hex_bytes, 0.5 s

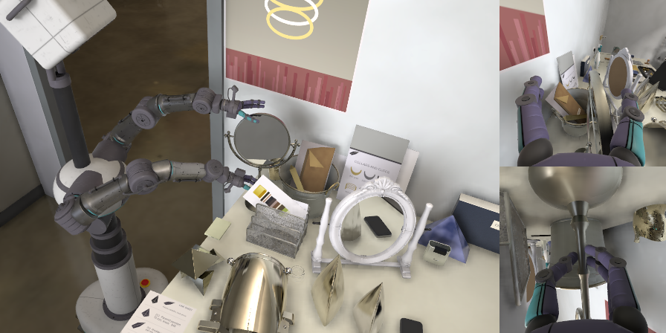R 59 969 1070, 88 46 11, -12 0 99, 7, tips 0 -11 97, 8 8 98, -8 8 98. L 52 698 1105, 98 8 -20, -20 0 -98, 83, tips 0 50 96, 8 -49 97, -8 -49 97. Camera 1048, 2 64 77, 100 -4 0

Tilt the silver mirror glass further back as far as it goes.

7FF7FB802800800800FFF80086D7D58007D97D58007DA7D97F97D7802800800800000800800800800800800800800800
